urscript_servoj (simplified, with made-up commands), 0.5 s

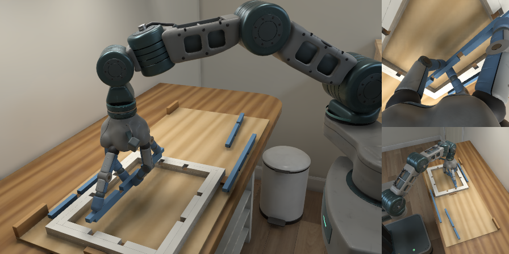R joints 64 -92 53 55 0 72 32, 589 87 61, 0 0 -100, 100 -9 0, 5, tips 0 -11 156, 120 0 142, 0 13 157, -120 0 142. Torso joints 537. Camera 245 628 481, 31 -85 -43, -95 -32 -3
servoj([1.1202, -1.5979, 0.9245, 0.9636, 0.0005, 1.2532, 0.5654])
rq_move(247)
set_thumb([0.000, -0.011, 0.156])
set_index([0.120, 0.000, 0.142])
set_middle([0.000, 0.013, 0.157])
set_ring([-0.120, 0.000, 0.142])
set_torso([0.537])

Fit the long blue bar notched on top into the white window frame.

servoj([1.1264, -1.6098, 0.9403, 0.9616, -0.0103, 1.2381, 0.5817])
rq_move(255)
set_thumb([0.000, 0.017, 0.136])
set_index([0.112, 0.000, 0.147])
set_middle([0.000, -0.029, 0.120])
set_ring([-0.112, 0.000, 0.147])
set_torso([0.536])
